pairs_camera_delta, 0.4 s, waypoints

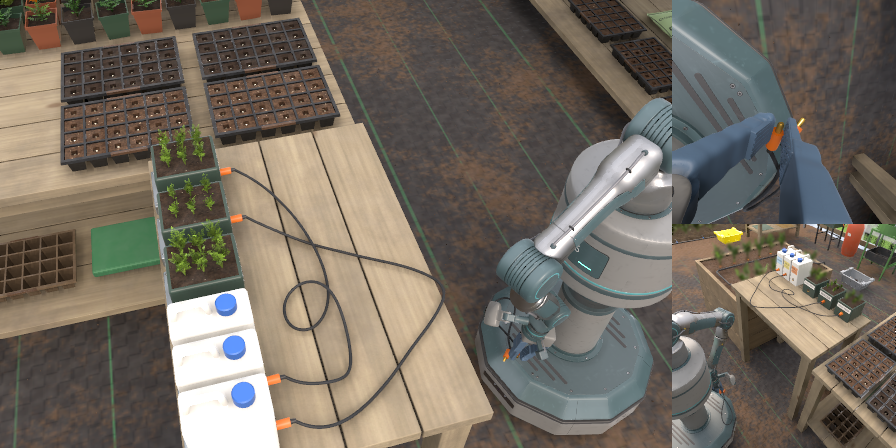R 521 378 1909, -17 62 76, -98 -21 -5, 13. Base. Camera 1973, 0 -65 -76

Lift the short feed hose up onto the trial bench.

position x=+0 y=-51 z=-58 rotation rx=+0.0 ry=-0.1 rz=+0.0 grip=-13 | base forward=+0 left=+0 turn_left=+0.0
